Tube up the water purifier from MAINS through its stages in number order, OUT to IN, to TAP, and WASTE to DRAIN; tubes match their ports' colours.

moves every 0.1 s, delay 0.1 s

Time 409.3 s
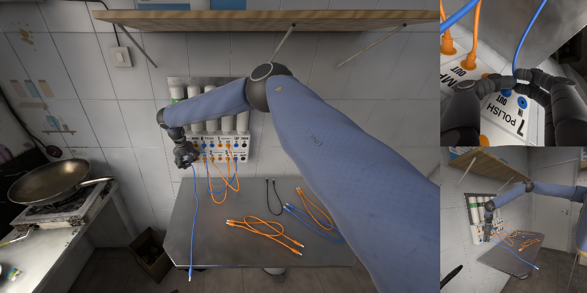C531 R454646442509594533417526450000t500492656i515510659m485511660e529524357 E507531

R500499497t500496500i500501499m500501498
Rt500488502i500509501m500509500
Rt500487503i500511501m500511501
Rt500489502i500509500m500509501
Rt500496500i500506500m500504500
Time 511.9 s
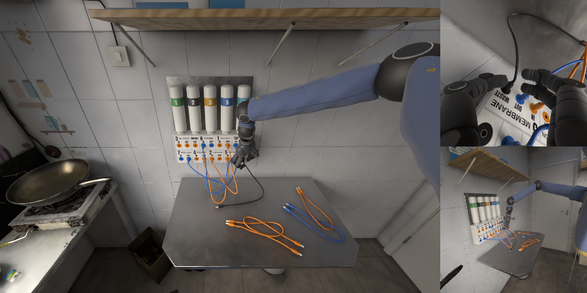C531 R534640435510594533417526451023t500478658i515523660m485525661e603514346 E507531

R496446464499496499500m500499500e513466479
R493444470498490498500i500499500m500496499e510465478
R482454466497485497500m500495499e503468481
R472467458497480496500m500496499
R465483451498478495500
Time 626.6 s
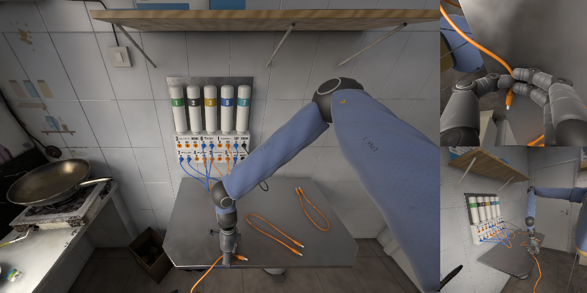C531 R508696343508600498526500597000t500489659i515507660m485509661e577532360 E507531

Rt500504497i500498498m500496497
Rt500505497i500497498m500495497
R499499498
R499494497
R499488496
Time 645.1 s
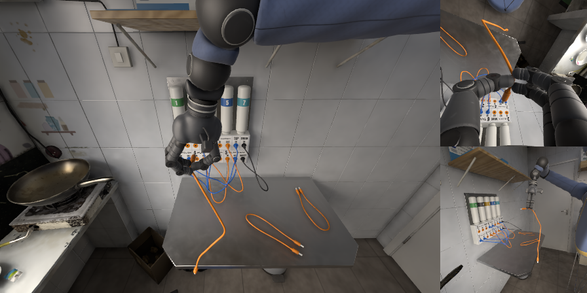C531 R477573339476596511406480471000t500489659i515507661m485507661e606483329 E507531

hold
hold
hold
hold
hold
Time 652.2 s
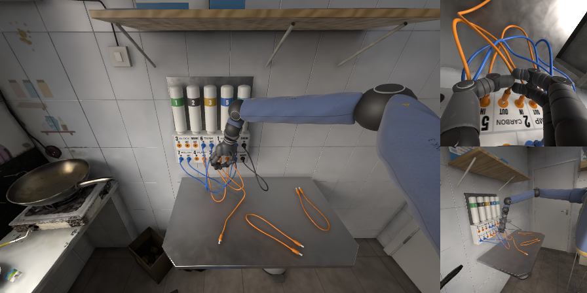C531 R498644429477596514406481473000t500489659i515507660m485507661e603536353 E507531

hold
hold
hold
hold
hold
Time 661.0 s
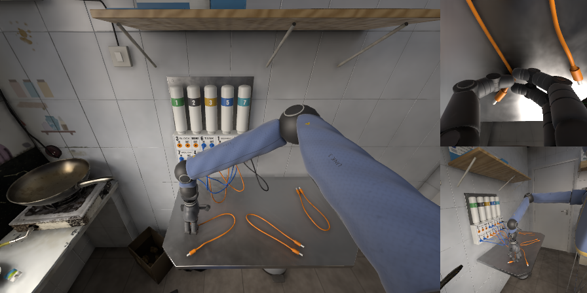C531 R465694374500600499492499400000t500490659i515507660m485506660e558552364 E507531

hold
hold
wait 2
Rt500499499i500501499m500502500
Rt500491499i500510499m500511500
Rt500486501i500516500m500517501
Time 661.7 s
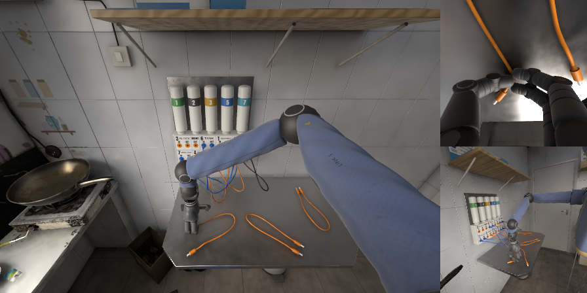C531 R465694374500600499492499400000t500489658i515507660m485506660e558552364 E507531

Rt500488501i500514501
Rt500493500m500509500
hold
hold
hold
hold
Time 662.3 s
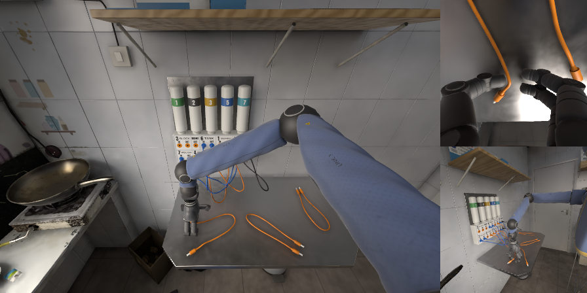C531 R465694374500600499492499400025t500475658i515523661m485523660e558552364 E507531

R499498499
R499493499
R499488499e500490499
R499487499e500489499
R499489499e502496500
Re501498500
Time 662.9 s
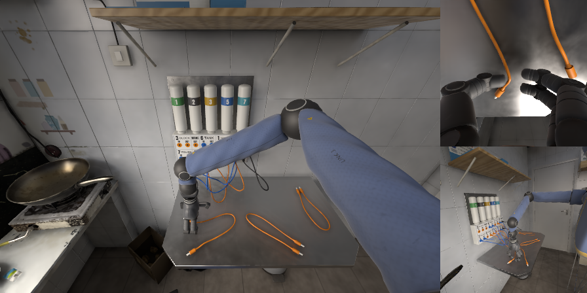C531 R465690374500600500492500400025t500475658i515523661m485524660e558548363 E507531

hold
hold
hold
hold
R499499500500503499500t500502500i500499499
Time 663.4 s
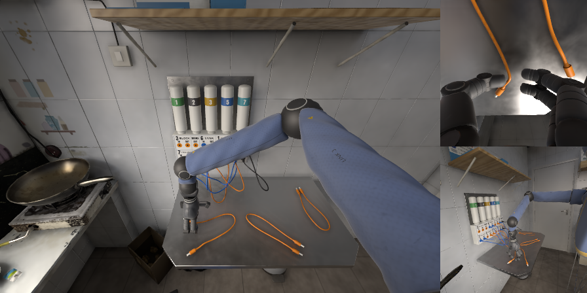C531 R465689374500600499492499400025t500475658i515523661m485524660e558547363 E507531

R498500501500506498500m500498500
R495502503499510497500i500499500
R494504504499513495500
R493505504499516494500
R493505504499517494500
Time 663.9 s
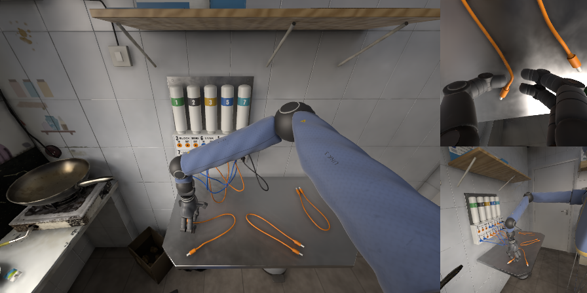C531 R464691375505600497475499403022t500477658i515522660m485522660e553549363 E507531

R493505504499516494500
R494505504499515495500
R495503503499512496500
R498501502500508497500
R499500500
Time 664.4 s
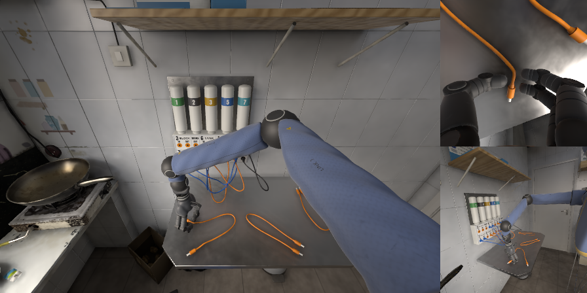C531 R461693377513599492451500413022t500477658i515522660m485522660e544555363 E507531

hold
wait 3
R500499499i500499500m500499500
R502499498t500502499i500497499m500498499
Rt500504500i500495500m500495500
Rt500504500i500495500
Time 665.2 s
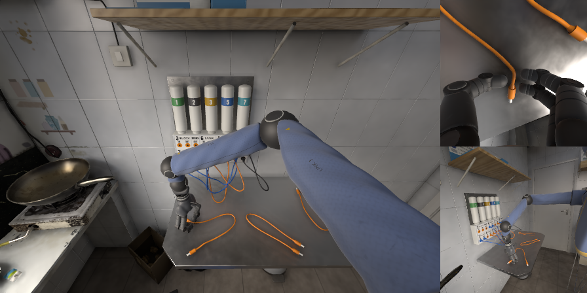C531 R462694377513599493449500414020t500478658i515520660m485520660e544556363 E507531

Rt500504500i500495500m500496500
Rt500503500i500495500m500495500
Rt500503500i500495500m500495500
Rt500503500i500495500m500495500
Rt500504500i500495500m500495500
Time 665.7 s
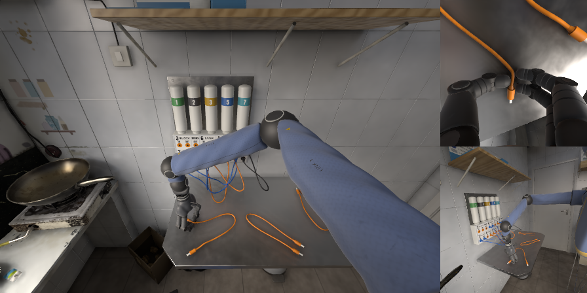C531 R462694377513599493449500414007t500483658i515512660m485513660e544556363 E507531

Rt500504500i500495500m500500501
Rt500505500i500494500m500501500
Rt500500499i500494499
Rt500501499i500498499m500498499
Rt500504497i500497497m500495498
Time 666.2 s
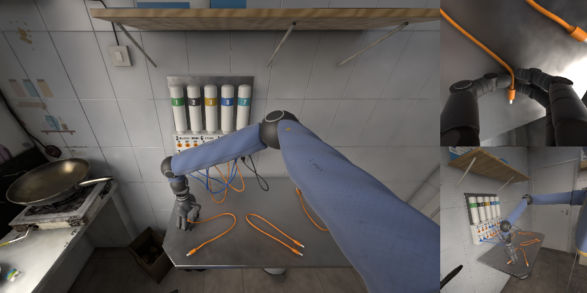C531 R462694377513599493449500414004t500484660i515508662m485514661e544556363 E507531

Rt500504498
R499498499m500497499
R499494499
R500489499
R500482499
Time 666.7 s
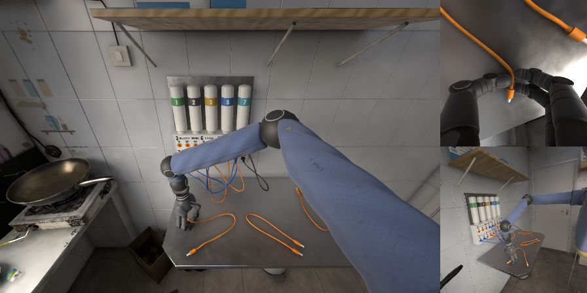C531 R462692377513599493449500414003t500485659i515509661m485512661e544555363 E507531

R500477499
R500475499e501484499
R500478499e501485499
R499486500
R499495499
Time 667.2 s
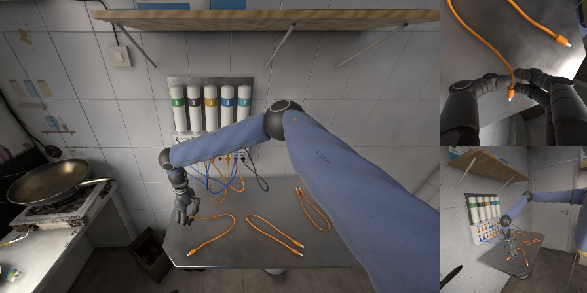C531 R462682377513599493449501414003t500484659i515509661m485512661e545548363 E507531

Rm500497499
Rt500504498
hold
hold
R500496499
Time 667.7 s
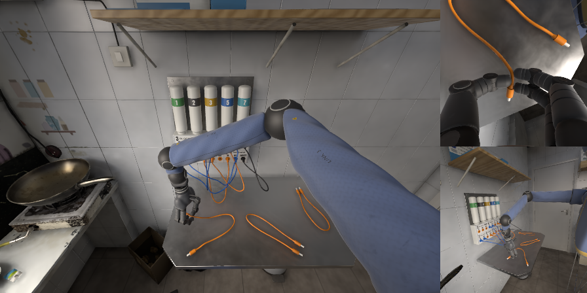C531 R462682377513599492449500414003t500485659i515509661m485511660e546548363 E507531

R501483496e497477497
R503466493e501462495
R509450492500502500500e515458494
R517443493499505502500t500505498i500496498m500497498e531463494
R524438497499510504500e546466493
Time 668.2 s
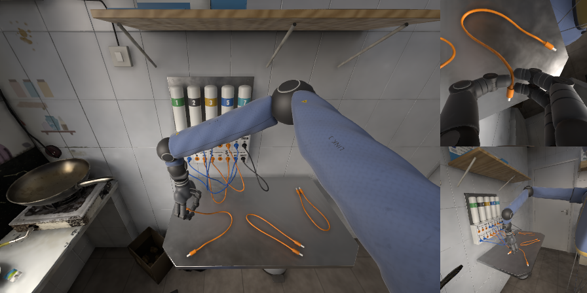C531 R465666375513599493448500415002t500485659i515509661m485511660e548534361 E507531

R527439499499515505500e556472492
R529440500499518506500e560476489
R529441501499519507500e562479486
R530443508500518507500
R532446516500518506500e556480481
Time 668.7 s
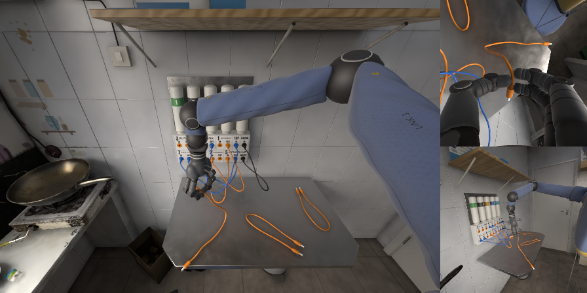C531 R479634375499600491426493433002t500485659i515509661m485511660e577518355 E507531

R534453526501519506500e547472477
R532461536502519506500e541477478
R529471547503519506500e535493485
R525484554503518506500e528508493
R520499558504518506500e519517500
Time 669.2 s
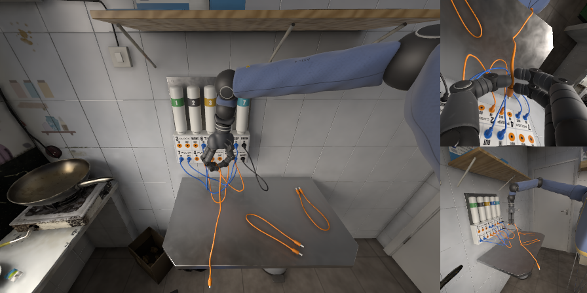C531 R497613398483599499408484465002t500485659i515509661m485510659e604508345 E507531

R514515556504518506500e512525505
R506534546504518505500
R499547537505516504500
R494550531505511503500
R492545529503506502500e490542516
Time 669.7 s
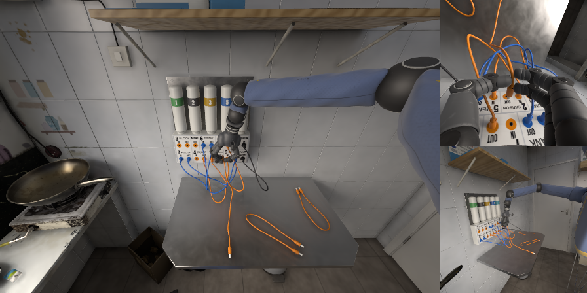C531 R501628420477597509403478490002t500485659i515509661m485510659e607521348 E507531

R491533525
R492522521
R493513515
R495508509502501500500
R497504505
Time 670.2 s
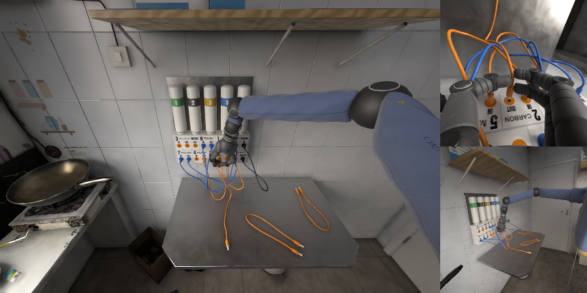C531 R498643432476596512403477493002t500485659i515509661m485510659e601534354 E507531

hold
hold
R498500500499500500500
hold
hold
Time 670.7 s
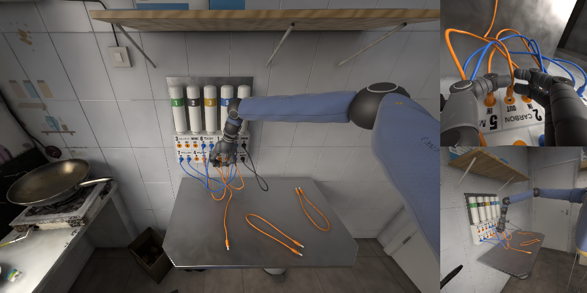C531 R498643433477596513403477492002t500485659i515509661m485510659e600535354 E507531

hold
R497502502501500500500
R496504505502499500500
R496505506503499500500
R496505505503499501500
R496504503t500505497
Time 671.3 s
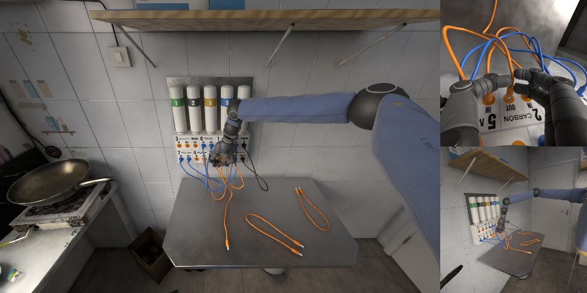C531 R497644435477596517403478490002t500485659i515509661m485510659e600536354 E507531

hold
hold
Rt500504497
hold
Rt500504498
